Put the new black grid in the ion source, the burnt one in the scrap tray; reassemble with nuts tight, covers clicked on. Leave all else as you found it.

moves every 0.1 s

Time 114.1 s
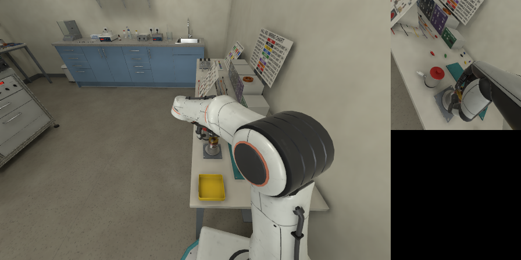C543 R514645391504600502588496547005t525547654i525585656m509562606r486557594l470555585e526542282

R527498514i500498499
R524499505i499502501
R511499492i500503502
R504499486i500503501
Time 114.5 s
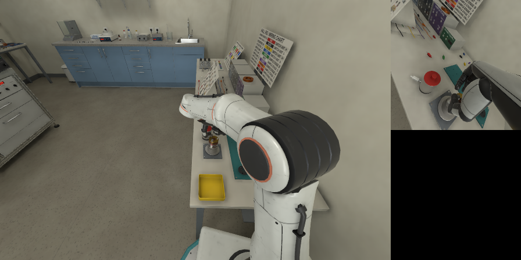C543 R521644393504600502588496548005t526547655i525584656m509562606r486557594l470555585e528541282

R504499486t498500500
R506500486t495501500i499501500
R505500488
R495499491t497502499
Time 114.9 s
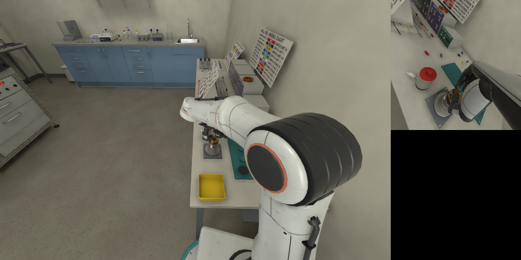C543 R523645388504600502588496547006t524547655i525586656m509562606r486557594l470555585e529539278

R483498494t500501500
R484499500t501500500
R491499506
R491500507i501495498
